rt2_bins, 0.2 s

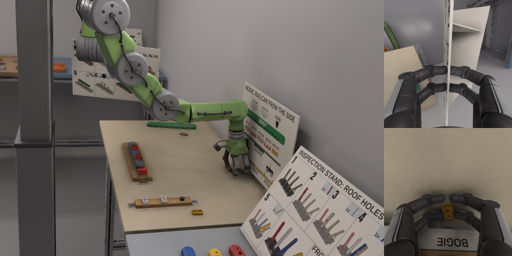R 598 -71 0, 14 2 -99, -13 99 0, 6, tips 18 -12 130, 18 10 130, -18 17 131, -18 -17 131. L 176 623 329, 8 33 -94, 21 92 34, 0, tips 18 6 130, 18 -8 130, -18 -9 130, -18 6 129. Base. Camera -18 -1442 681, 28 90 -33, 96 -26 9

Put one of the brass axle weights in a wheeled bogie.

0 127 128 131 128 128 128 250 128 130 127 128 125 127 128 126 126 128 130 126 128 128 128 128 128 128 255 128 128 128 128 128 128 128 128 128 128 128 128 128 128 128
